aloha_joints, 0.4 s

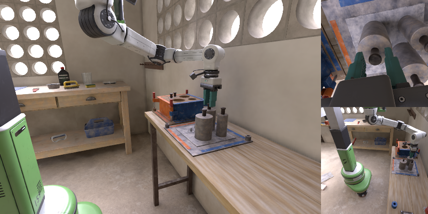R joints -35 71 91 93 -71 -90 -58, 785 -128 140, 0 0 -100, -1 -100 0, 34. Torso joints 495. Base. Camera 304 -742 335, 34 90 -27, 93 -36 -3
[-0.605, 1.244, 1.592, 1.631, -1.244, -1.571, -1.019, 0.36, 0.495, 0.000, 0.000, 0.000]

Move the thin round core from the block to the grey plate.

[-0.741, 1.286, 1.565, 1.733, -1.292, -1.622, -0.975, 0.36, 0.495, 0.000, 0.000, 0.000]
